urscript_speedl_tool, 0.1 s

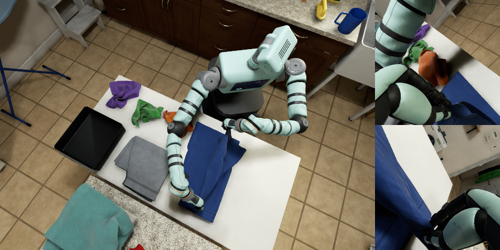R 58 1123 21, -3 96 -28, 89 -11 -44, 1, tips 13 32 105, 18 46 105, 3 46 106. L 221 1036 402, 2 100 0, 89 -2 -45, 0, tips 12 -32 105, 18 -41 105, 4 -40 105. Base. Camera 2014, 1 93 37, 100 -1 0

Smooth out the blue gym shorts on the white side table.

speedl(in_tool([0.010, -0.031, 0.030, -0.22, 0.00, 0.06]), a=5) # right
rq_move(255) # right
set_thumb([0.000, 0.000, 0.000]) # right
set_index([0.000, 0.000, 0.000]) # right
set_middle([0.000, 0.000, 0.000]) # right
speedl(in_tool([0.003, -0.109, 0.081, -0.05, -0.03, 0.00]), a=5) # left
rq_move(255) # left
set_thumb([0.000, 0.000, 0.000]) # left
set_index([0.000, 0.000, 0.000]) # left
set_middle([0.001, 0.013, -0.005]) # left
set_base([0.000, 0.000, 0.00])
